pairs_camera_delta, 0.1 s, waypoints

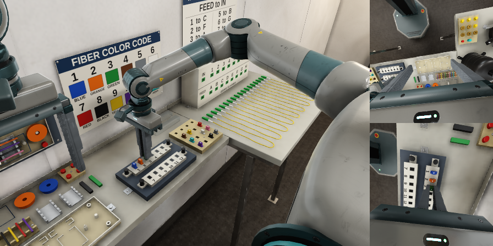R -132 102 863, 0 83 56, -77 -36 53, 12. L -231 99 403, 0 83 56, -65 43 -63, 128. Base. Camera 627, 0 -83 -56

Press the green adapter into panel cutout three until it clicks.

R: position x=+0 y=+19 z=+13 rotation rx=+0.0 ry=-0.1 rz=-0.2 grip=-11 | L: position x=-1 y=+0 z=+0 rotation rx=+0.0 ry=+0.0 rz=+0.1 | base forward=+0 left=+0 turn_left=+0.0
